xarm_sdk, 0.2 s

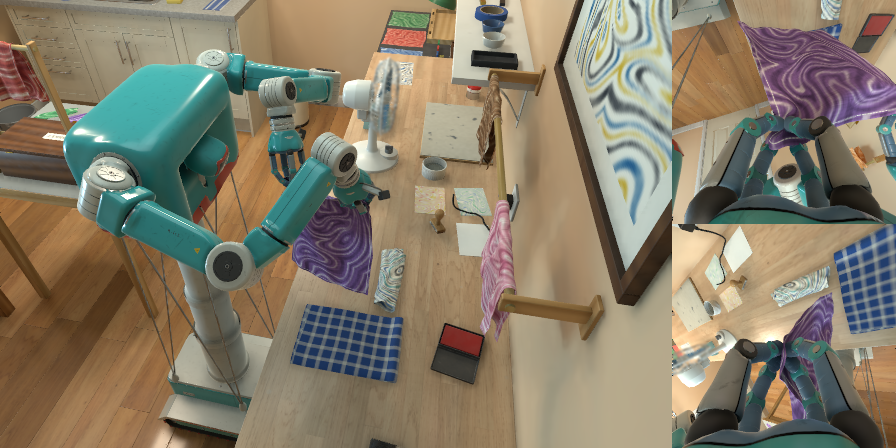R 538 -78 1282, 21 40 -89, -88 -31 -35, 2, tips 0 -9 122, 7 0 120, 0 6 119, -9 0 122. L 354 -40 1283, 21 -44 -87, 83 56 -8, 2, tips 0 9 122, 8 0 123, 0 -6 122, -6 0 121. Base. Camera 669 -909 2011, -16 71 -69, 98 22 -1
right.set_servo_cartesian([537.9, -78.1, 1282.3, -158.6, 17.0, -64.3])
right.set_gripper_position(12)
right.move_thumb(0.0, -9.0, 121.5)
right.move_index(7.2, 0.0, 120.5)
right.move_middle(0.0, 6.2, 119.3)
right.move_ring(-9.1, 0.0, 121.8)
left.set_servo_cartesian([353.9, -39.7, 1282.7, -174.7, 29.1, 126.7])
left.set_gripper_position(12)
left.move_thumb(0.0, 8.6, 122.5)
left.move_index(8.4, 0.0, 122.6)
left.move_middle(0.0, -6.5, 121.8)
left.move_ring(-6.3, 0.0, 121.3)
base.move(0.0, 0.0, 0.0)

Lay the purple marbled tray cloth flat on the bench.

right.set_servo_cartesian([534.0, -74.4, 1277.6, -159.3, 14.3, -60.4])
right.set_gripper_position(0)
right.move_thumb(0.0, 0.2, 115.5)
right.move_index(-6.9, 0.0, 111.6)
right.move_middle(0.0, -5.3, 111.9)
right.move_ring(6.3, 0.0, 112.0)
left.set_servo_cartesian([344.4, -53.9, 1277.5, -167.7, 30.4, 135.3])
left.set_gripper_position(0)
left.move_thumb(0.0, -2.8, 115.3)
left.move_index(-11.2, 0.0, 110.4)
left.move_middle(0.0, 9.9, 110.9)
left.move_ring(9.2, 0.0, 111.0)
